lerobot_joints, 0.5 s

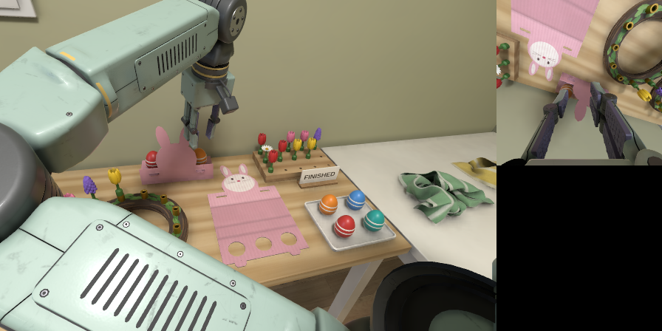R joints -32 109 70 104 80 97 116, 691 -195 182, 26 -5 -97, 21 98 0, 36. Torso joints 552. Camera 311 132 455, 49 -66 -58, -77 -64 8
{"j1.pos": -32.2, "j2.pos": 109.2, "j3.pos": 69.8, "j4.pos": 104.3, "j5.pos": 79.8, "j6.pos": 97.3, "j7.pos": 116.0, "grip.pos": 30, "t1.pos": 552.4}

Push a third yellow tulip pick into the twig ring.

{"j1.pos": -17.3, "j2.pos": 110.9, "j3.pos": 72.4, "j4.pos": 101.9, "j5.pos": 79.3, "j6.pos": 95.2, "j7.pos": 116.0, "grip.pos": 30, "t1.pos": 552.4}
